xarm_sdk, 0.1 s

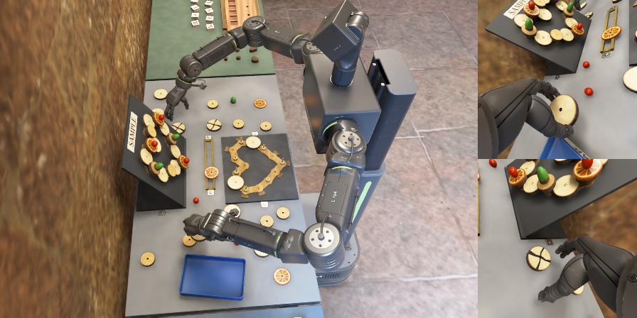R 585 -257 58, -1 1 -100, 77 63 0, 73, tips 13 -4 104, 20 82 105, 5 82 105, -8 34 56, -18 33 50. L 508 297 85, 1 0 -100, -76 65 0, 55, tips 13 -6 104, 20 -73 106, 5 -73 105, -8 -35 48, -18 -33 44. Base. Camera 435 893 1259, -5 -60 -80, -100 8 1
right.set_servo_cartesian([585.2, -257.2, 58.5, -179.8, -0.6, 129.2])
right.set_gripper_position(770)
right.move_thumb(12.6, -3.7, 104.3)
right.move_index(20.3, 82.1, 105.2)
right.move_middle(5.4, 81.8, 105.3)
right.move_ring(-8.3, 34.0, 55.6)
right.move_little(-17.9, 32.9, 50.2)
left.set_servo_cartesian([508.3, 297.3, 85.3, -179.8, 0.5, -130.8])
left.set_gripper_position(577)
left.move_thumb(12.7, -5.9, 104.4)
left.move_index(20.0, -73.4, 105.5)
left.move_middle(4.8, -73.0, 105.1)
left.move_ring(-7.9, -34.8, 48.2)
left.move_little(-17.7, -33.4, 43.8)
base.move(0.0, 0.0, 0.0)

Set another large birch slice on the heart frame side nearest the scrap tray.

right.set_servo_cartesian([648.1, -289.1, 56.7, -179.9, 0.1, 116.7])
right.move_thumb(12.7, -3.6, 104.3)
right.move_index(20.2, 81.4, 105.2)
right.move_middle(5.4, 81.2, 105.3)
right.move_ring(-7.9, 33.5, 55.0)
right.move_little(-17.3, 33.0, 49.8)
left.set_servo_cartesian([452.2, 246.6, 84.6, -179.8, -0.3, -143.3])
left.set_gripper_position(424)
left.move_thumb(13.7, -22.0, 103.1)
left.move_index(19.9, -64.8, 105.0)
left.move_middle(4.9, -65.6, 104.4)
left.move_ring(-8.9, -35.7, 47.3)
left.move_little(-17.7, -34.4, 42.8)
base.move(-0.1, 0.0, 0.0)
